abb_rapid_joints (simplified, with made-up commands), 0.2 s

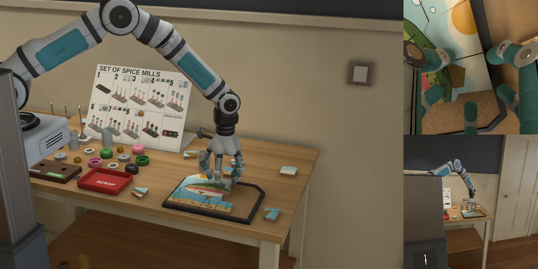R joints 55 54 84 0 44 16, 407 -494 43, -2 2 -100, 33 -94 -3, 67, tips 0 -41 147, 40 -13 147, 25 34 147, -24 34 147, -41 -13 146. Torso joints 783. Base. Camera -901 -920 781, 86 33 -40, 35 -94 -1
MoveAbsJ [54.8,53.7,83.8,-0.5,44.3,16.4], v10, fine, tool0;
g_MoveTo 67.2;
Set_thumb [0.0,-41.1,146.7];
Set_index [39.8,-12.9,146.5];
Set_middle [24.7,34.2,146.8];
Set_ring [-24.5,33.5,146.8];
Set_little [-41.2,-13.3,146.3];
Set_torso [782.6];
Set_base [0.0,0.0,0.0];

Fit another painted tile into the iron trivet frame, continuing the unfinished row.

MoveAbsJ [53.5,53.7,81.7,-0.1,46.1,14.1], v150, fine, tool0;
g_MoveTo 64.2;
Set_thumb [0.0,-39.7,146.2];
Set_index [38.7,-12.1,146.5];
Set_middle [23.6,33.0,146.6];
Set_ring [-23.5,32.7,146.9];
Set_little [-40.3,-13.3,146.3];
